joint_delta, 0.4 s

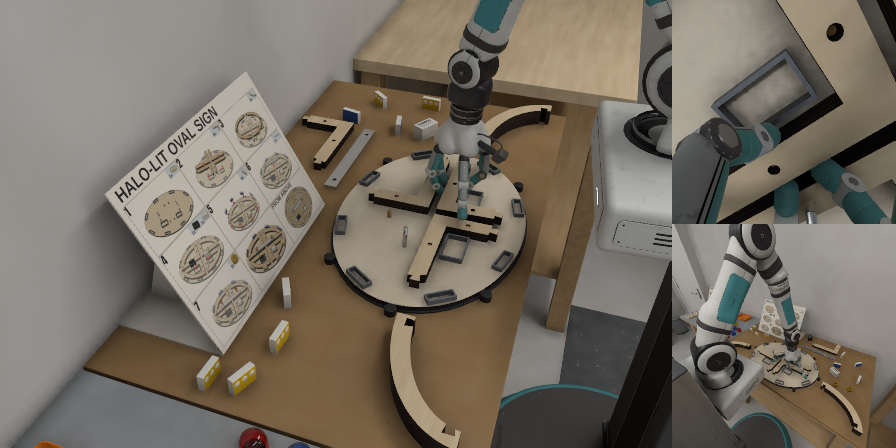R joints 22 27 137 3 15 -19, 387 -128 37, 2 0 -100, 100 -9 2, 34, tips 0 -18 148, 113 -36 129, 15 24 149, -15 24 148, -113 -36 129. Torso joints 763. Base. Camera 313 1013 786, 21 -77 -60, -96 -26 -1

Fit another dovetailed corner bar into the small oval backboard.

R500428513495557506526t500482499i500500500m507506498r493507499l500500500 B500500500
